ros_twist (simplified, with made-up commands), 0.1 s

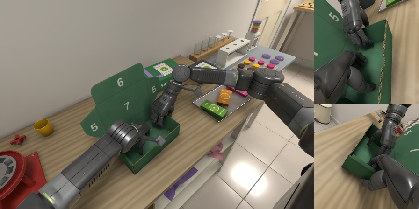R 516 -121 26, 0 0 -100, -8 100 0, 22, tips 15 31 125, 23 67 123, 2 69 123, -12 67 118, -29 65 110. L 496 8 16, 0 0 -100, -64 77 0, 69, tips 15 -5 124, 21 -90 125, 4 -87 124, -13 -89 122, -28 -91 109. Base. Camera 167 178 585, 57 -43 -70, -63 -77 -4

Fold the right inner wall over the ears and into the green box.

right_twist: {linear: {x: 0.000, y: 0.000, z: 0.000}, angular: {x: 0.00, y: 0.00, z: 0.00}}
right_gripper: {position: 0.021}
right_thumb: {thumb_x: 0.000, thumb_y: 0.000, thumb_z: 0.000}
right_index: {index_x: 0.000, index_y: 0.000, index_z: 0.000}
right_middle: {middle_x: 0.003, middle_y: -0.012, middle_z: 0.006}
right_ring: {ring_x: 0.000, ring_y: 0.000, ring_z: 0.000}
right_little: {little_x: 0.000, little_y: 0.000, little_z: 0.000}
left_twist: {linear: {x: 0.000, y: 0.000, z: 0.000}, angular: {x: 0.00, y: 0.00, z: 0.00}}
left_gripper: {position: 0.067}
left_thumb: {thumb_x: 0.000, thumb_y: 0.000, thumb_z: 0.000}
left_index: {index_x: 0.000, index_y: 0.000, index_z: 0.000}
left_middle: {middle_x: 0.000, middle_y: 0.000, middle_z: 0.000}
left_ring: {ring_x: 0.000, ring_y: 0.000, ring_z: 0.000}
left_little: {little_x: 0.000, little_y: 0.000, little_z: 0.000}
cmd_vel: {linear: {x: 0.000, y: 0.000}, angular: {z: 0.00}}
